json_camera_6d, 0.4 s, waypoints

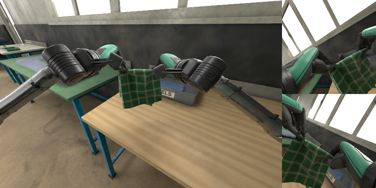R 64 -81 446, -29 31 91, -10 -95 29, 0, tips 18 41 123, 19 56 126, 5 54 124, -13 49 122, -28 51 110. L -74 -106 428, 30 28 91, -10 96 -26, 0, tips 17 -40 125, 20 -54 127, 4 -49 125, -13 -47 122, -27 -49 109. Base. Head 0 20. Camera 445, 0 -85 -53
{"right": {"position": [0.064, -0.081, 0.446], "rotation": [-0.951, 0.010, -0.308, -0.105, -0.950, 0.293], "gripper": 0.000, "thumb": [0.018, 0.041, 0.123], "index": [0.019, 0.056, 0.126], "middle": [0.005, 0.054, 0.124], "ring": [-0.013, 0.049, 0.122], "little": [-0.028, 0.051, 0.110]}, "left": {"position": [-0.074, -0.106, 0.428], "rotation": [0.948, 0.009, -0.319, -0.098, 0.960, -0.263], "gripper": 0.000, "thumb": [0.017, -0.040, 0.125], "index": [0.020, -0.054, 0.127], "middle": [0.004, -0.049, 0.125], "ring": [-0.013, -0.047, 0.122], "little": [-0.027, -0.049, 0.109]}, "base": [0.000, 0.000, 0.000], "head": [0.001, 0.352]}

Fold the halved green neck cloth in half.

{"right": {"position": [0.064, -0.081, 0.448], "rotation": [-0.951, 0.010, -0.308, -0.105, -0.950, 0.294], "gripper": 0.000, "thumb": [0.020, 0.073, 0.105], "index": [0.019, 0.034, 0.116], "middle": [0.005, 0.045, 0.120], "ring": [-0.013, 0.049, 0.122], "little": [-0.028, 0.051, 0.110]}, "left": {"position": [-0.074, -0.106, 0.430], "rotation": [0.948, 0.009, -0.318, -0.098, 0.960, -0.264], "gripper": 0.000, "thumb": [0.017, -0.060, 0.118], "index": [0.019, -0.038, 0.120], "middle": [0.005, -0.044, 0.123], "ring": [-0.013, -0.047, 0.122], "little": [-0.027, -0.049, 0.109]}, "base": [-0.017, -0.069, 0.223], "head": [0.001, 0.354]}
